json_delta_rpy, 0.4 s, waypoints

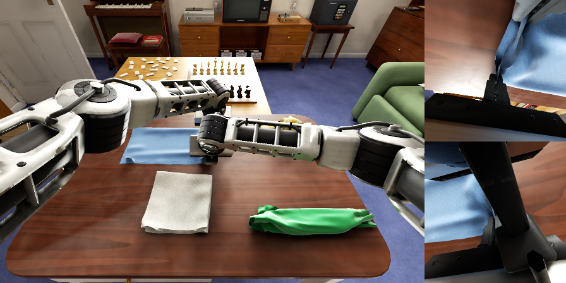R 509 7 818, 45 5 -89, 3 -100 -4, 3. L 623 2 817, 35 5 -93, -2 100 4, 3. Base. Head 0 46. Camera 120 0 1277, 70 0 -72, 0 -100 0

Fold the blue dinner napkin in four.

{"right": {"position": {"x": -0.8, "y": 4.0, "z": 13.1}, "rotation": {"roll": 0.0, "pitch": 0.1, "yaw": 0.0}, "grip": 0.04}, "left": {"position": {"x": -0.6, "y": 4.4, "z": 13.6}, "grip": 0.04}, "base": {"forward": -0.1, "left": 0.0, "turn_left": 0.0}}
